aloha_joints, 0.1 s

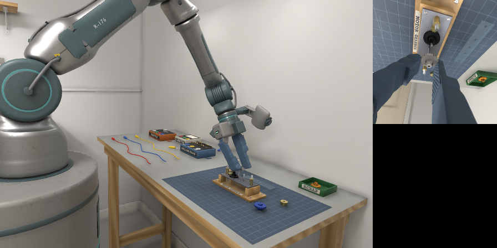R joints -2 41 105 -48 37 133, 606 -88 82, 13 -45 -88, 99 3 13, 26. Torso joints 243. Base. Camera 35 -644 344, 52 84 -17, 85 -52 4
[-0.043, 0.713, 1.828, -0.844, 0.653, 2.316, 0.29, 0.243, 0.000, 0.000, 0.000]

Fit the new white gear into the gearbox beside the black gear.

[-0.045, 0.715, 1.833, -0.850, 0.648, 2.325, 0.00, 0.243, 0.000, 0.000, 0.000]
